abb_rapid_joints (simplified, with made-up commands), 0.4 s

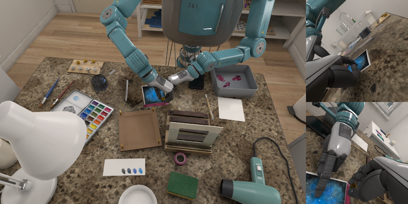R joints 63 32 -61 80 86 -65 -48, 533 -118 38, -1 0 -100, 14 99 -1, 7, tips 15 34 125, 25 55 126, 6 57 126. L joints 33 10 -55 94 28 -44 -4, 452 -96 -11, 16 -26 -95, -50 81 -31, 0, tips 32 -78 94, 29 -110 121, 6 -40 64. Torso joints 257. Base. Camera 1035 -75 672, -59 -11 -80, -17 98 0
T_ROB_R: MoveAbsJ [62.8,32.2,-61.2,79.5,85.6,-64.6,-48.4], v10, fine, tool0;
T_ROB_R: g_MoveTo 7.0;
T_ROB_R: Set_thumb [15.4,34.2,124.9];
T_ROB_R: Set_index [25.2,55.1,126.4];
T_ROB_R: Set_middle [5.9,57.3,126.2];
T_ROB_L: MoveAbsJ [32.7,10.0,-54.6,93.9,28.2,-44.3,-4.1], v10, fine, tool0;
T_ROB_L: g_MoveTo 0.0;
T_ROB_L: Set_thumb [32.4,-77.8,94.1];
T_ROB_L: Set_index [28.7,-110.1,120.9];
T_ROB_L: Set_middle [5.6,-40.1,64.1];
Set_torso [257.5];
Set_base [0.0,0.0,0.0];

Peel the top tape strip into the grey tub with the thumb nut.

T_ROB_R: MoveAbsJ [61.5,31.5,-64.2,81.7,84.1,-62.6,-44.6], v100, fine, tool0;
T_ROB_R: g_MoveTo 0.0;
T_ROB_R: Set_thumb [16.8,49.6,119.8];
T_ROB_R: Set_index [21.7,45.9,122.7];
T_ROB_R: Set_middle [5.7,48.3,121.9];
T_ROB_L: MoveAbsJ [32.9,9.8,-54.7,93.5,28.1,-44.8,-4.1], v10, fine, tool0;
T_ROB_L: Set_thumb [32.2,-77.5,94.3];
T_ROB_L: Set_index [28.9,-107.0,122.3];
T_ROB_L: Set_middle [5.6,-39.5,64.3];
Set_base [0.0,-0.2,0.0];
